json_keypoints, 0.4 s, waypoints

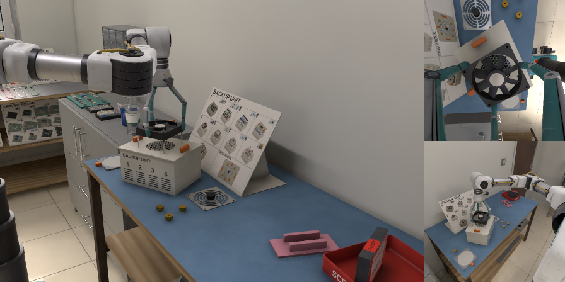R 550 -138 1015, 0 1 -100, -85 53 1, 132, tips 0 -73 199, 61 35 200, -64 37 200. Base. Camera -37 -1368 1463, 51 79 -35, 84 -54 1
{"arm": {"points": [550.7, -138.7, 1135.0, 614.2, -178.4, 1014.5, 486.0, -97.4, 1015.6], "thumb": [0.0, -73.1, 199.4], "index": [60.8, 34.9, 200.4], "middle": [-63.7, 36.5, 199.5]}, "base": [0.0, 0.0, 0.000]}

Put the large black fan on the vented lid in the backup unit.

{"arm": {"points": [550.3, -138.3, 1127.5, 607.5, -174.0, 1006.9, 491.9, -101.1, 1008.0], "thumb": [-2.0, -49.0, 200.4], "index": [39.8, 20.9, 200.4], "middle": [-32.7, 12.5, 199.5]}}
